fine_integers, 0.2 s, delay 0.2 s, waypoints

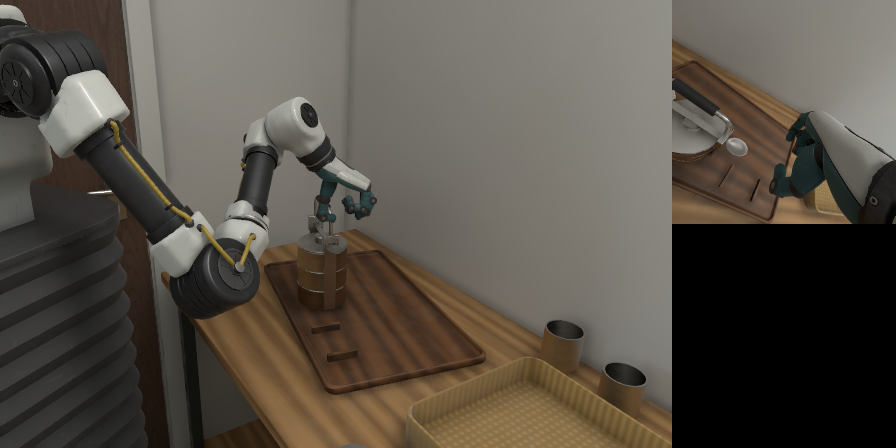R 406 -413 1053, -3 -2 -100, 72 -70 0, 23, tips 16 20 107, 17 73 108, 6 43 74, -10 40 66, -21 39 60. Base. Camera -469 -818 1434, 84 41 -37, 45 -89 2
40609,-41347,105280,28841,12231,-489,2301,1632,2023,10668,1677,7322,10787,643,4325,7374,-988,4029,6595,-2112,3857,5974,0,0,0

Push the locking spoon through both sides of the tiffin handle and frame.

done
